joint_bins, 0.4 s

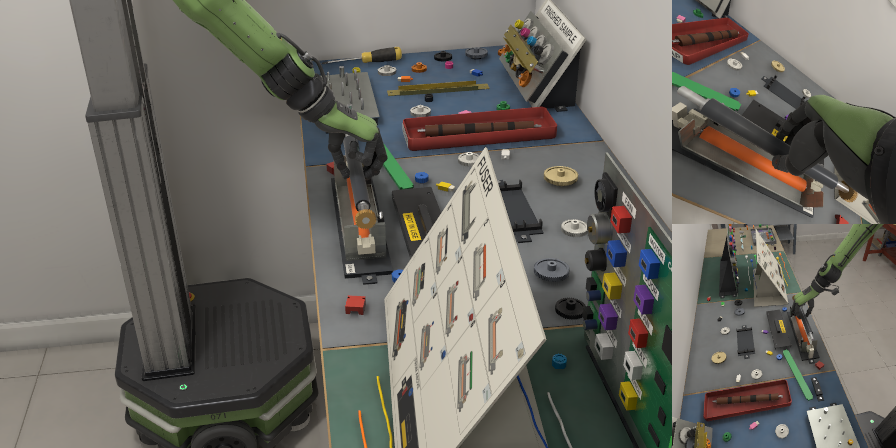R joints -53 84 97 -9 87, 338 -495 114, 0 0 -100, 100 -7 0, 20, tips 15 28 124, 24 63 126, 6 64 125, -10 43 55. Torso joints 890. Base. Camera 176 -1815 843, 8 84 -53, 99 -13 -6

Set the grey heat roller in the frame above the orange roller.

129 126 128 128 126 13 128 128 128 128 128 128 128 128 128 128 128 128 124 128 128 128
